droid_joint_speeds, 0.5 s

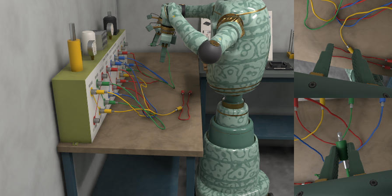R joints 88 44 -75 126 104 -111 104, 459 -143 1062, 41 9 -91, 19 -98 -1, 17. L joints 71 73 -41 132 144 -137 106, 372 326 1112, 18 0 -98, 0 -100 0, 34. Torso joints 347. Base. Camera 249 1916 1586, 12 -91 -39, -99 -11 -3

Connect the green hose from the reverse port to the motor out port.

[-0.04, 0.24, 0.14, -0.46, -0.03, 0.12, -0.46, 1.00, 0.00, 0.00, 0.00, 0.00, 0.00, 0.00, 0.00, 0.70, 0.000, 0.000, 0.000, 0.000]
